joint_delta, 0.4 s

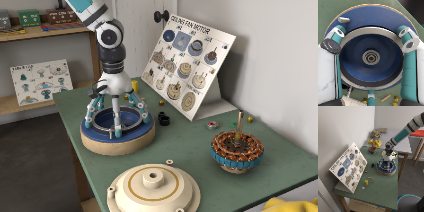R joints 27 29 116 0 35 -95, 480 -212 60, 0 0 -100, 37 93 0, 158, tips 0 -88 147, 84 -27 147, 51 71 147, -51 71 148, -83 -26 147. Torso joints 661. Base. Camera 192 -973 511, 44 77 -46, 87 -50 -1

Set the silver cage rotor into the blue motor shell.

R501496501502503498500t500498500i502499501m501500501r500500500l499500501
